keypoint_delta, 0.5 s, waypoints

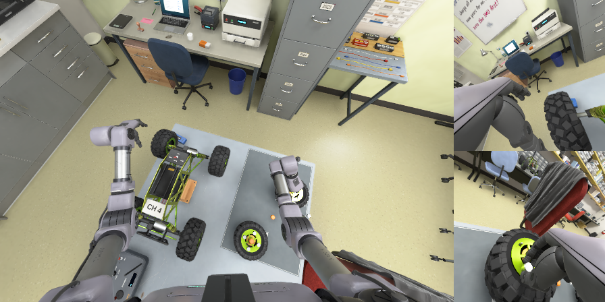R 383 913 137, 0 100 0, 60 0 -80, 14, tips 15 32 124, 22 60 125, 5 60 126, -12 43 55, -28 40 51. L -440 700 361, 0 100 0, 4 0 -100, 96, tips 15 12 123, 26 -105 124, 5 -106 125, -16 -106 122, -40 -102 103. Base. Camera 1773, 0 93 36, 100 0 0

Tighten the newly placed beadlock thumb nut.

R498496500476500463524500537t500495500i500507500m500507500r500497509l501498507 L500500500 B500500500
